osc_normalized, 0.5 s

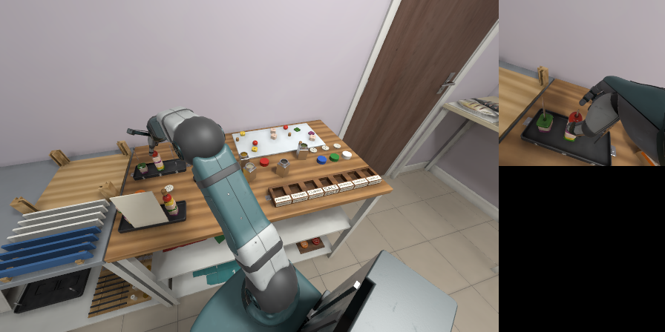R 780 2 994, 26 38 -89, 83 -55 0, 27, tips 15 18 124, 15 76 126, 6 43 74. Base. Head -42 44. Camera 1 118 1521, 54 -48 -69, -67 -74 0

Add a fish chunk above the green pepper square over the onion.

[-0.149, -0.432, 0.192, -0.038, 0.028, -0.121, 0.42, 0.000, 0.000, 0.000, 0.000, 0.000, 0.000, 0.000, 0.000, 0.000, 0.000, 0.000, 0.000, 0.000, 0.000]
